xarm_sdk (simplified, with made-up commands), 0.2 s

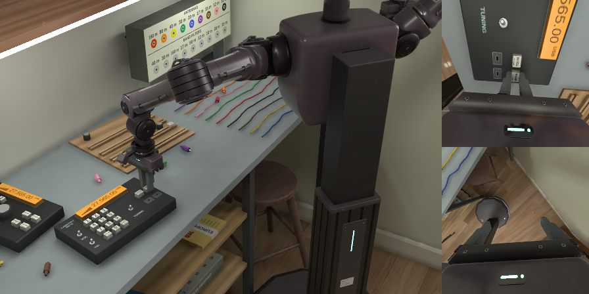R 325 -397 328, 0 0 -100, 0 -100 0, 110. L 115 552 58, 0 1 -100, 84 54 1, 15. Base. Camera -1244 736 1038, 81 -25 -53, -31 -95 -3
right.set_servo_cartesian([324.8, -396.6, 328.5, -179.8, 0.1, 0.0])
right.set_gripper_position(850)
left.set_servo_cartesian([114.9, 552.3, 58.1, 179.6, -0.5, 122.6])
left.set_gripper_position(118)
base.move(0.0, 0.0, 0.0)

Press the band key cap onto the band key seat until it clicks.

right.set_servo_cartesian([325.1, -395.7, 328.7, -179.9, 0.1, 0.0])
left.set_servo_cartesian([114.6, 550.5, 48.0, 179.9, -0.1, 122.5])
left.set_gripper_position(0)
base.move(0.0, -0.1, 0.0)
